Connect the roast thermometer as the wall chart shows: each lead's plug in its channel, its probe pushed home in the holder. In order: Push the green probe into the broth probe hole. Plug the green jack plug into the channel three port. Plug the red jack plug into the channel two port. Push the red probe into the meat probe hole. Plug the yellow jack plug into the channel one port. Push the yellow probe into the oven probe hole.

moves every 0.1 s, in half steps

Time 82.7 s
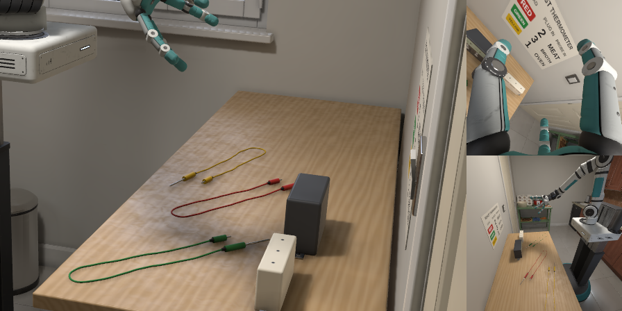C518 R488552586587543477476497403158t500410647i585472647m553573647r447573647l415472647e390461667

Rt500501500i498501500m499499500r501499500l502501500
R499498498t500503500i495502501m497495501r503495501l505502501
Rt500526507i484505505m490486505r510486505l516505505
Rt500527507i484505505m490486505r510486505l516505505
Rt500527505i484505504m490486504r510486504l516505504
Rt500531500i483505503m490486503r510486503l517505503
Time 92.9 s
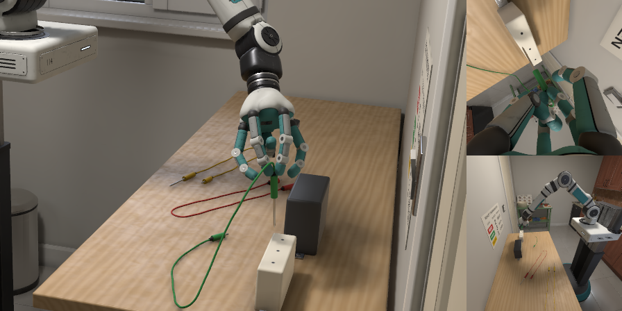C518 R525611571513573432498432427019t500528600i533489646m509509649r492509648l467489646e450494644

R507510477475476510500
R505512483479478509500
R504512489484482505500
R501510494488486504500
R499506498494492502500
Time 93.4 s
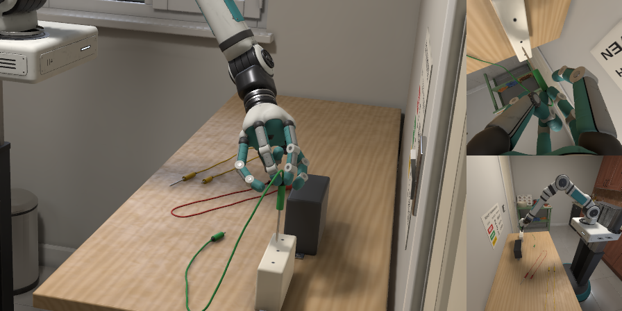C518 R527614566522561424516421441019t500529600i533489646m509509649r492509648l467489646e453498642

hold
hold
hold
hold
R500504500497500500500
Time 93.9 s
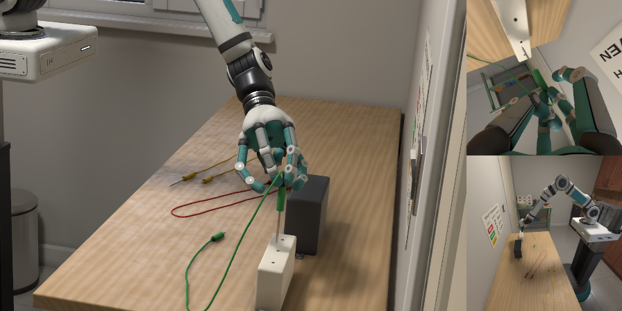C518 R527614566523560424517420442019t500528600i533489646m509509649r492509648l467489646e453499642

R503510500496500498500
R500514500
R497516500
R497518500
R497520500
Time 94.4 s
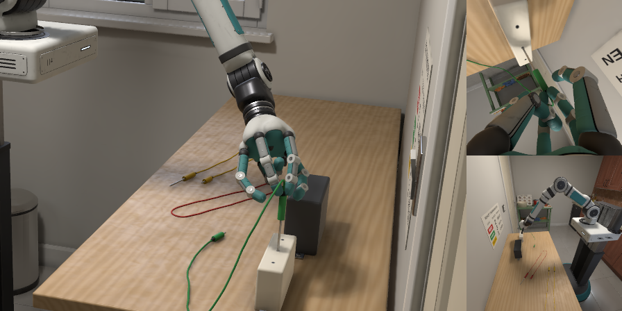C518 R528619566523559423516419443019t500528600i533489646m509509649r492509648l467489646e455502641

R497522500
R498522501500500503500
R498516501
R496512501
hold
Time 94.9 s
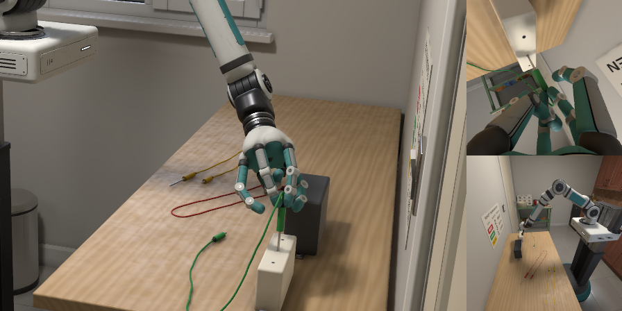C518 R528624566522559422517419443020t500529600i533489646m509509649r492509648l467489646e457506641

hold
hold
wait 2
Rm494495496r506495497
Rm490493494r509493495
Rm488492492r511491493
